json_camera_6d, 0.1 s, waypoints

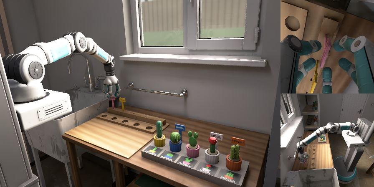R -202 13 1528, 7 95 31, 95 -16 27, 44, tips 0 -30 146, 29 -9 146, 17 24 147, -18 24 146, -28 -9 147. Base. Camera 1383, -7 -95 -31
{"arm": {"position": [-0.202, 0.013, 1.528], "rotation": [-0.306, -0.273, 0.912, 0.950, -0.155, 0.272], "gripper": 0.044, "thumb": [0.000, -0.030, 0.146], "index": [0.029, -0.009, 0.146], "middle": [0.017, 0.024, 0.147], "ring": [-0.018, 0.024, 0.146], "little": [-0.028, -0.009, 0.147]}, "base": [0.000, 0.000, 0.000]}

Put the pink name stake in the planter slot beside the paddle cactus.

{"arm": {"position": [-0.201, 0.022, 1.531], "rotation": [-0.306, -0.275, 0.912, 0.950, -0.157, 0.272], "gripper": 0.044, "thumb": [0.000, -0.030, 0.146], "index": [0.029, -0.009, 0.146], "middle": [0.017, 0.024, 0.147], "ring": [-0.018, 0.024, 0.146], "little": [-0.028, -0.009, 0.147]}, "base": [0.000, -0.001, 0.000]}
